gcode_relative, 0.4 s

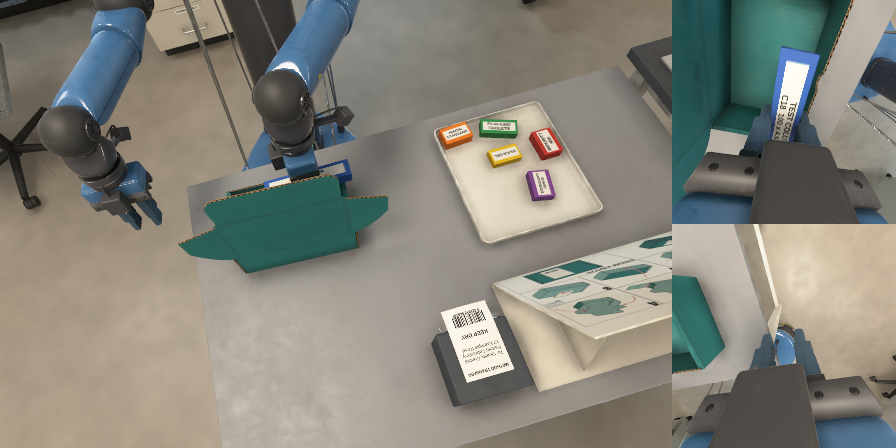R 435 -271 112, 14 1 -99, 1 -100 0, 28. L 432 36 115, 0 1 -100, -100 -6 0, 33. Base. Camera 862 73 805, -43 0 -90, 19 98 -10

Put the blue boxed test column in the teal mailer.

T2 G91 G1 X10.1 Y-42.7 Z-7.7 A-0.3 B0.0 C-2.2 S26.8
